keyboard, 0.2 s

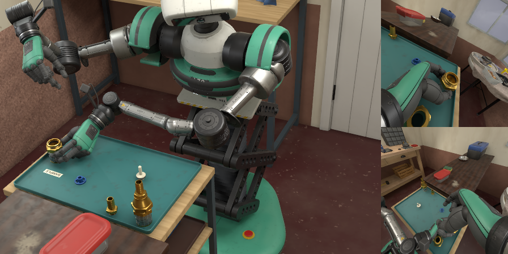R -404 750 1342, 56 83 -7, -13 1 -99, 26, tips 15 18 124, 15 75 125, 6 43 74, -10 41 66, -21 39 60. L -455 985 1325, -86 50 -7, -9 0 100, 33, tips 16 -24 124, 23 -72 125, 6 -72 125, -10 -41 56, -22 -42 51. Base. Camera 1019, -3 57 82, 100 6 0

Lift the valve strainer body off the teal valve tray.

R> x1 L> x15 thumb 0 -2 -1 index 0 2 0 ring -1 -2 -1
